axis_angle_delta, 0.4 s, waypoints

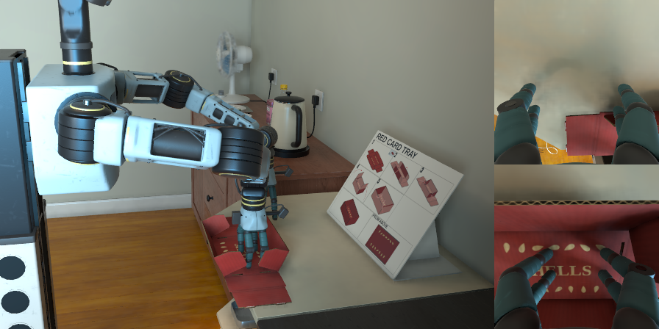R 443 -21 17, 0 0 -100, -2 -100 0, 66, tips 19 -41 131, 19 41 131, -19 41 131, -19 -41 131. L 544 231 31, 0 -5 -100, -2 -100 5, 112, tips 19 66 131, 19 -66 131, -19 -66 131, -19 66 131. Base. Camera 121 -1181 658, 24 92 -31, 97 -25 3

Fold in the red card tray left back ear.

right position: 0.0 -0.1 -0.9; rotation: 0.89 -0.45 0.10 0.2; gripper: 6.7; thumb: 0.0 0.0 0.0; index: 0.0 0.1 0.1; middle: 0.0 -0.1 0.0; ring: 0.0 -0.4 0.1
left position: -5.2 -0.4 -0.2; rotation: -0.93 0.37 -0.10 0.1; thumb: 0.0 0.0 0.0; index: 0.0 0.1 0.1; middle: 0.0 0.0 0.0; ring: 0.0 0.1 0.0
base: 0.0 0.0 0.0
